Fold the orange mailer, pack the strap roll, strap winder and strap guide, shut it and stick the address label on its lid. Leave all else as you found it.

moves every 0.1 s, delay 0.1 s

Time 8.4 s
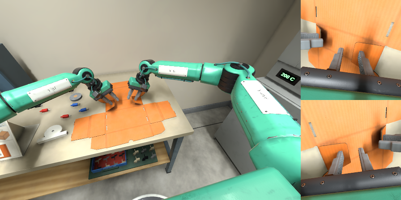C544 R471627380460591489412459476035e576563345 L450626376541591511412542476035e371567296

R497515498503501492500 L503514499498500509500
R500506499501501497500 L501506499
L501506499
hold
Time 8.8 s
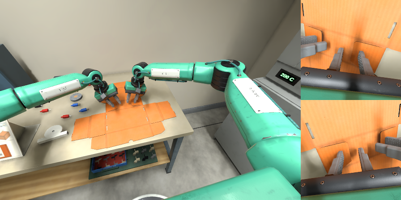C544 R471630381468594492409467476034e571562347 L451629377533594510409534476034e374566299

L501505499
R502501499 L499501498499500500500
R513485500500500497500 L489486493498500503500
R526470499502500493504e512474498 L478471486497500507504
R536473488503500490500 L475472471497500510500
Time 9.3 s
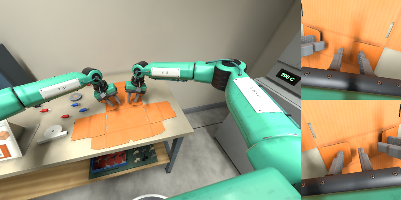C544 R474626380472596492408470476036e575556345 L447625374529595507408530475035e372561296

R542486476503500488504 L478486458497500512504
R540498468503500490500 L485497452497500510500
R535502462502500494503 L492502449498500506503
R532504457500500496500 L495504447499500503500e478496476
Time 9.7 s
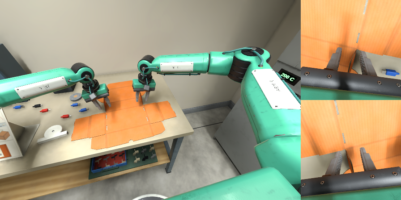C544 R489621372485599497405485474042e584550343 L439620360515599504405516474042e366555291

R531503456500500497500 L497504446499500502503e481496477
R530504456e529497488 L497503446499500502500
R530506457500500498505 L498505447499500502500
R528510460 L498510450
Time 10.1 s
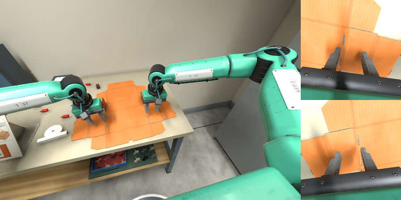C544 R503623353489599498404489474045e598547338 L437621336510599504404511474048e356553280

R524516464500500498500 L498516456498500501500
R514518478 L500518474
R504518492 L501517491499500501503
R500516499 L501515499
